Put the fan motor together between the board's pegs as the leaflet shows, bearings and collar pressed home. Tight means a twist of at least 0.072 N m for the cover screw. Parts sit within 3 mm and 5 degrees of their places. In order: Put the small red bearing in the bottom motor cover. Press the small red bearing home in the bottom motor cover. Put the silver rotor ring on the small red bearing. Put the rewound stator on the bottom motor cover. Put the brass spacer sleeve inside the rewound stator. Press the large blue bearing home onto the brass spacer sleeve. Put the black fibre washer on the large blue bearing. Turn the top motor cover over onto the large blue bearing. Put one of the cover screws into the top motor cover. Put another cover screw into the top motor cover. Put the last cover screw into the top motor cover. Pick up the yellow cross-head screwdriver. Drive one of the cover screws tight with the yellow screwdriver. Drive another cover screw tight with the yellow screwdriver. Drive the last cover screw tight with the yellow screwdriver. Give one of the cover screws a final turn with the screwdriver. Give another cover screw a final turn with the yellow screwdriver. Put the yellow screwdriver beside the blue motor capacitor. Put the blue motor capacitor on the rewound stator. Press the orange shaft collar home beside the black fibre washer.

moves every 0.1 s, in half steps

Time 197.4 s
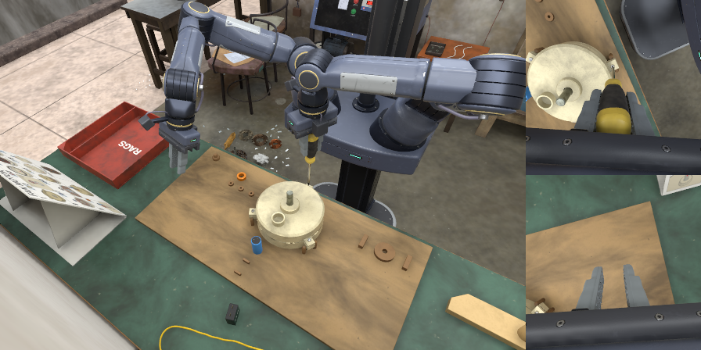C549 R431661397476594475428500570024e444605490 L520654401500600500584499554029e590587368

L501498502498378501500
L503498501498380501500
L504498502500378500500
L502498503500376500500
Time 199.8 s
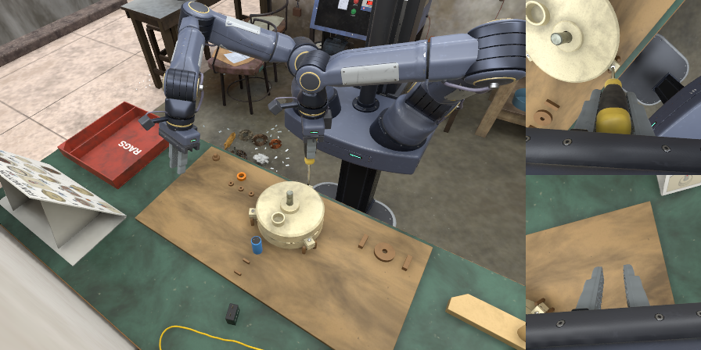C549 R431661397476594475428500570024e444605490 L520655402500600500502500600029e592577376

L503504498500624500500e495544460
L503504498500626500500
L503504498500624500500
L503504498501622502500
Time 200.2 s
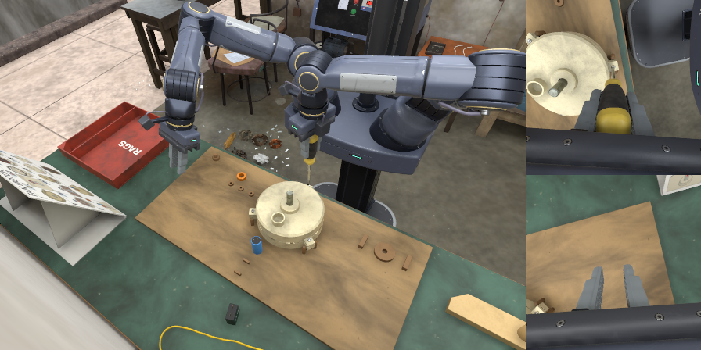C549 R431661397476594475428500570024e444605490 L520655401500600500585500553029e590586369

L502504499500624500500
L502504499500624500500e485550467
L502504499500624500500
L502504499501624502500
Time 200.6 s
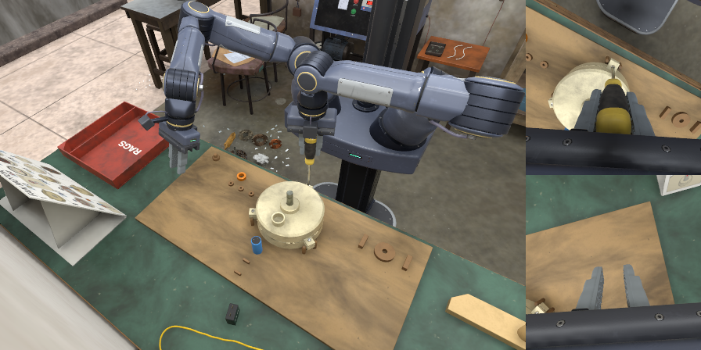C549 R431661397476594475428500570024e444604490 L520655401500600500595500469029e588594363

L502504499500624500500
L500504500500626500500e483552478
L500504500500626500500
L502504499500616500500
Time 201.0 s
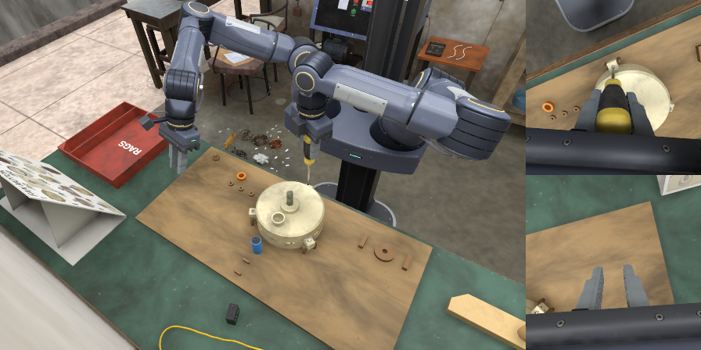C549 R431661397476594475428500570024e444605490 L519655401501600500537500407029e585603359

L503504501501576502500
L503504501501532502500
hold
hold
L503496501
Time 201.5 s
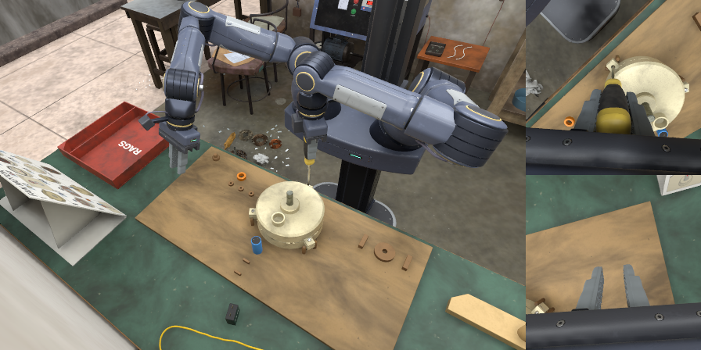C549 R432661397476594475428500570024e444605490 L520655401500600500514500401029e584606358

L503490501500492500500
L503490501500452500500e508484504
L503494501500408500500e510472510
L503498501498382501500
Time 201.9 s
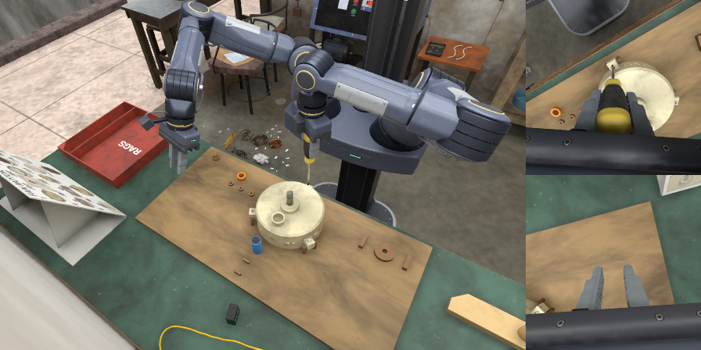C549 R431661397476594475428500570024e444605490 L520654401500600500545500411029e585603360

L503498501498376501500
L506498501500378500500e515460519
L506498501500378500500
L504498502500380500500
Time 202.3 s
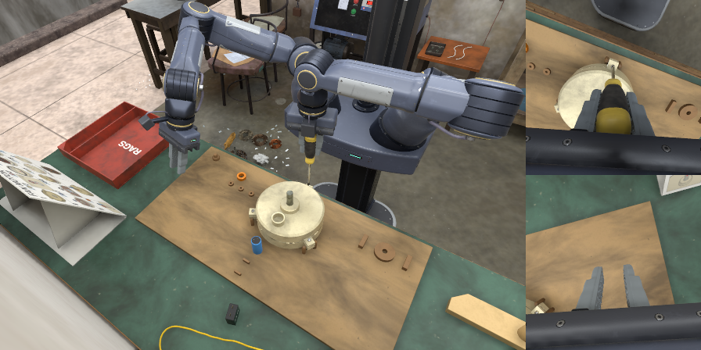C549 R431661397476594475428500570024e444605490 L520654401501600500598499479029e589594364

L504496502501376502500
L503498501501378502500e511462524
L503498501500378500500
L501498502500378500500
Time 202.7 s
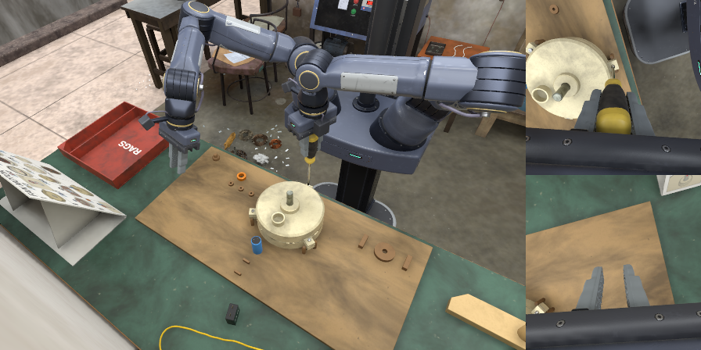C549 R432661397476594475428500570024e444604490 L520654401500600500579499562029e591585370

L502498503498376501500
L502498503498380501500
L502498503500378500500
L501498502500376500500e501474530
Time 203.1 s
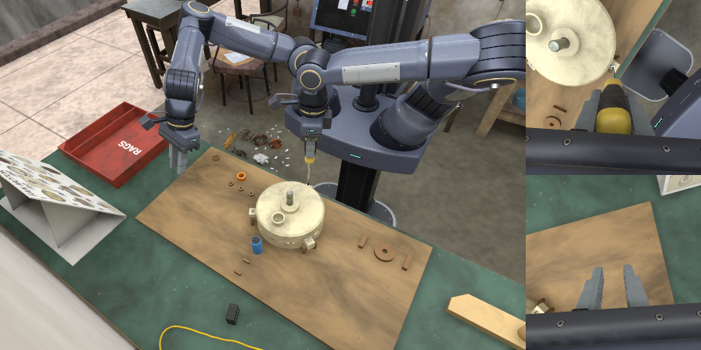C549 R432661397476594475428500570024e444604490 L520654402500600500503500600029e592577377

L503498501500376500500
L503498501500378500500
L501496502500376500500
L500498500500376500500
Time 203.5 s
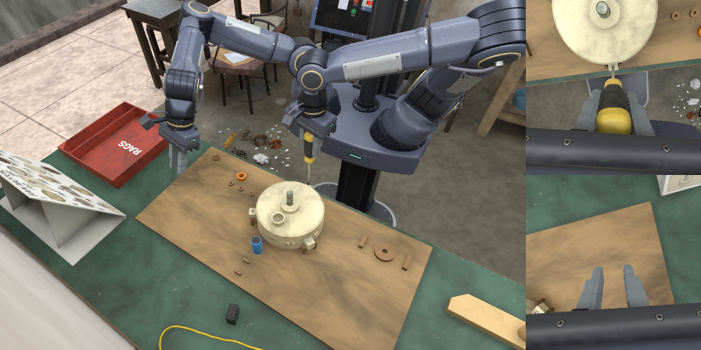C549 R431661397476594475428500570024e444605490 L520654402500600500432500573029e592571384

L500498500500376500500
L503498501500376500500
L503500501500386500500
L503506501499428498500
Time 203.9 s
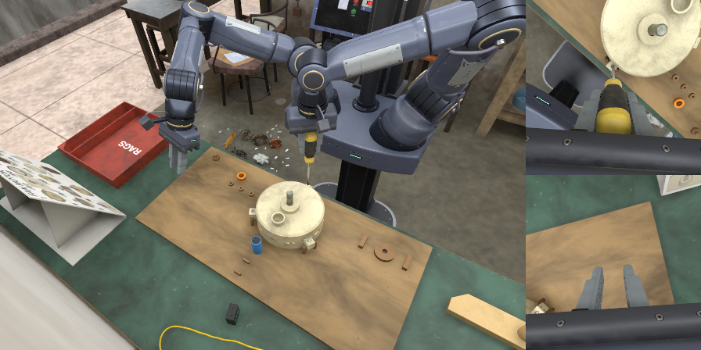C549 R431661397476594475428500570024e444605490 L520654402500600501401500484029e592567390

L503510501500482500500
L503510501500544500500
L503504501500592500500
L503504501500618500500e500524461
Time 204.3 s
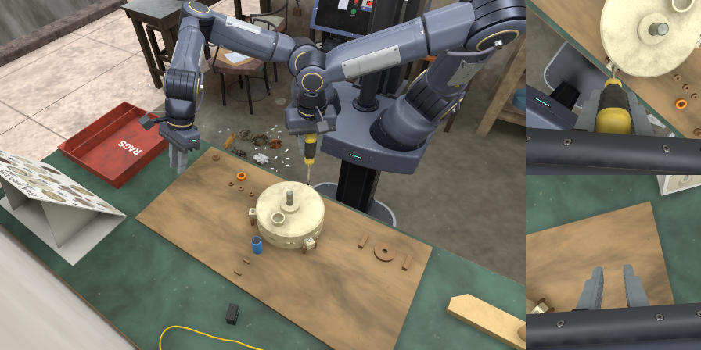C549 R432661397476594475428500570024e444605490 L519655402501600500400501505029e591568389

L504504499501624502500
L504504499501626502500
L504504499499624503500
L504504499498624501500
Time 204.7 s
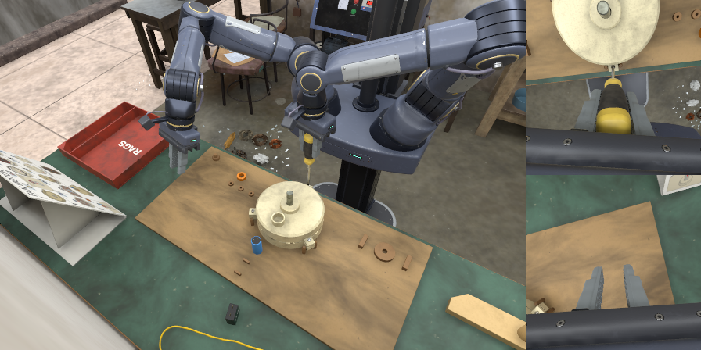C549 R432661397476594475428500570024e444605490 L520655402501600500431500572029e592573382

L504504499500626500500
L503504498500624500500
L503504498501622502500e496540459
L503504498501626502500
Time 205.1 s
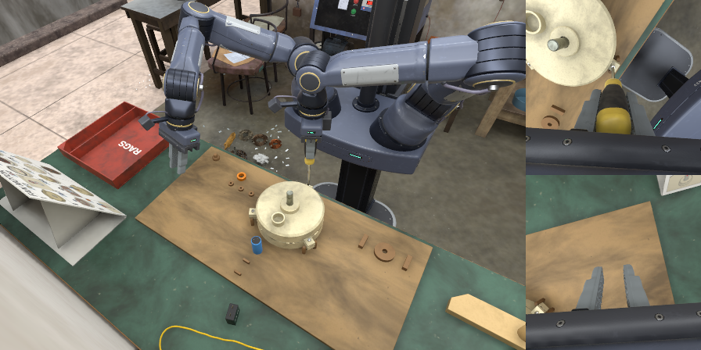C549 R431661397476594475428500570024e444604490 L520655401500600500523500597029e591579375

L503504498501624502500
L502504499500626500500
L502504499500626500500
L502504499500626500500e489550466
